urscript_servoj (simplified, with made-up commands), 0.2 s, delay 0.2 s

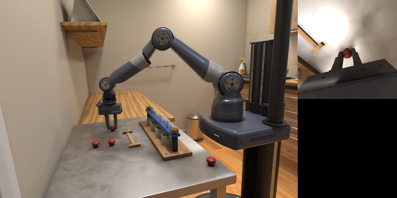R joints 20 59 61 0 60 89, 601 -191 22, 0 0 -100, 95 -31 0, 28. Torso joints 529. Base. Camera 644 725 342, -26 -95 -20, -96 27 -6
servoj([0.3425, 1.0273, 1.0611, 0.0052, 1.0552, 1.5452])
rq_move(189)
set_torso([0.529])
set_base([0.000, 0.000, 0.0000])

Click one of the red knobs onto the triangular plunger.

servoj([0.3475, 0.9251, 1.1420, 0.0043, 1.0772, 1.4208])
rq_move(255)
set_base([0.000, 0.000, 0.0004])
